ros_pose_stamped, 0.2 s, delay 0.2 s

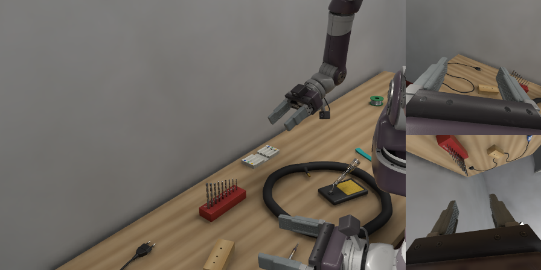R 435 -123 233, 39 82 -43, -88 46 9, 60. L 246 367 252, 100 5 -7, 5 -100 7, 94. Camera 13 945 796, 48 -75 -46, -86 -51 -7
right_pose: {position: {x: 0.4346, y: -0.1227, z: 0.2333}, orientation: {x: -0.415, y: 0.735, z: 0.309, w: 0.438}}
right_gripper: {position: 0.0600}
left_pose: {position: {x: 0.2462, y: 0.3673, z: 0.2515}, orientation: {x: 0.730, y: 0.042, z: 0.682, w: 0.008}}
left_gripper: {position: 0.0940}

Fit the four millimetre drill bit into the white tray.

right_pose: {position: {x: 0.4566, y: -0.1035, z: 0.2138}, orientation: {x: -0.649, y: 0.561, z: 0.167, w: 0.486}}
left_pose: {position: {x: 0.2461, y: 0.3672, z: 0.2516}, orientation: {x: 0.730, y: 0.041, z: 0.682, w: 0.007}}
